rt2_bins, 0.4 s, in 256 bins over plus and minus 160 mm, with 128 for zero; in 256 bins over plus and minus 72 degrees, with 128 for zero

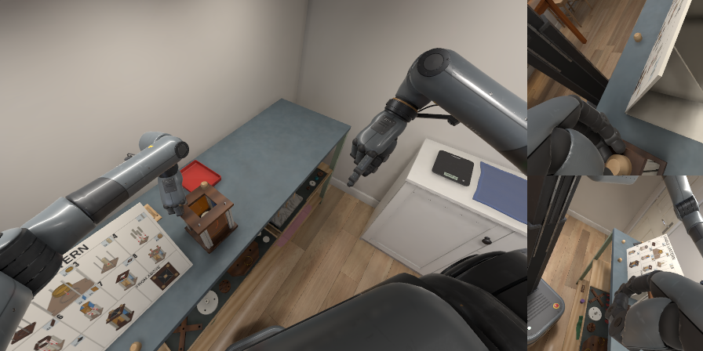R 368 -393 406, -2 -3 -100, -17 98 -3, 0, tips 35 77 94, 30 110 121, 6 40 65, -13 37 60. L 593 108 200, 31 -1 -95, 95 -5 31, 24, tips 17 -27 123, 25 -68 125, 6 -67 124, -13 -42 56. Base. Camera 123 -27 799, 61 -23 -76, -35 -94 0

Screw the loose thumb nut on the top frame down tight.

0 128 128 128 128 128 128 255 128 128 128 128 128 128 128 128 128 128 128 128 127 127 128 128 128 217 176 128 129 128 128 127 128 128 127 128 128 129 131 128 128 128
